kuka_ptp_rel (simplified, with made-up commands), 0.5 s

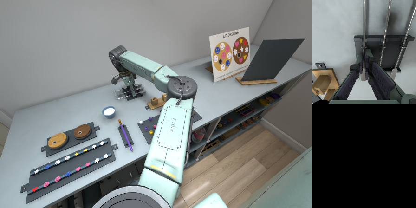R joints 52 96 -89 74 -93 96 -65, 818 -191 23, -1 -16 -99, 100 -5 0, 3. Torso joints 618. Base. Head -28 45. Camera 228 -38 524, 63 -33 -71, -46 -89 0

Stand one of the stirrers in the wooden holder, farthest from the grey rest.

PTP_REL {A1 2.22, A2 0.36, A3 2.15, A4 0.50, A5 1.84, A6 -0.03, A7 1.11}
GRIP(0.2)
